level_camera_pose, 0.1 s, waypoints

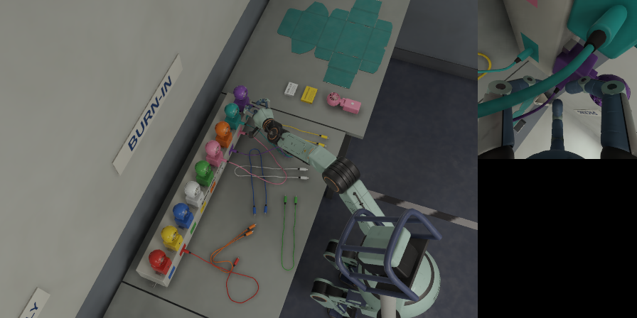R -11 1745 1204, -41 36 84, -19 -93 30, 29, tips 0 -24 132, 19 11 132, -19 11 132. Base. Camera 1868, -4 88 47, 100 4 0
R497936551459536584481407530029t500500500i500500500m500500500 B500500500

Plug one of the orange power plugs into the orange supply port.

R498936551459536584481407530033i502501500m498501500
